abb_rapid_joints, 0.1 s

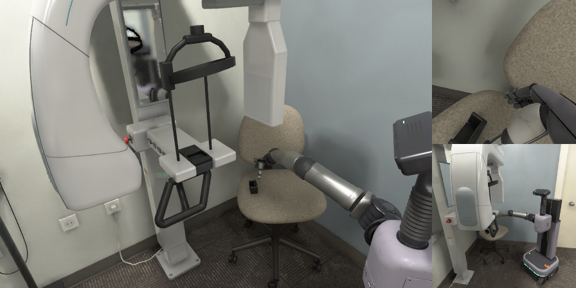R joints 111 32 -54 54 67 -27 -4, 491 -669 656, 32 2 -95, 23 -97 5, 81, tips 13 -10 103, 18 89 104, 3 90 105, -11 90 102. Torso joints 471. Camera 405 608 1483, 21 -87 -46, -98 -21 -5
MoveAbsJ [110.9,32.0,-54.1,53.5,67.3,-26.6,-4.3], vmax, fine, tool0;
g_MoveTo 80.6;
Set_thumb [12.6,-10.4,103.3];
Set_index [17.7,89.1,104.2];
Set_middle [3.3,89.7,105.3];
Set_ring [-10.5,89.9,102.2];
Set_torso [470.9];

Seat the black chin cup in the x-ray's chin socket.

MoveAbsJ [102.4,30.7,-55.6,47.7,64.9,-27.8,4.5], vmax, fine, tool0;
Set_thumb [12.5,-10.3,103.3];
Set_index [17.8,89.0,104.3];
Set_middle [3.3,89.6,105.3];
Set_ring [-10.6,89.9,102.2];
